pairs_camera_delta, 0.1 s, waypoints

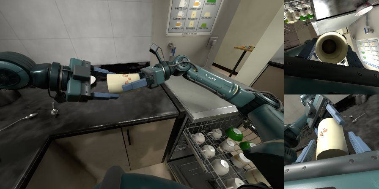R -58 -37 327, -94 32 -12, -23 -35 91, 86. L -97 -31 319, 78 8 62, -21 -90 38, 72. Base. Head -14 37. Camera 1224, 0 -80 -60

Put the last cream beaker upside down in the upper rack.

R: position x=+2 y=+0 z=+0 rotation rx=+0.0 ry=+0.8 rz=-0.4 grip=-7 | L: position x=+0 y=+0 z=+0 grip=-5 | base forward=+1 left=+0 turn_left=+0.0 | head pan=+0.1 tilt=+0.0
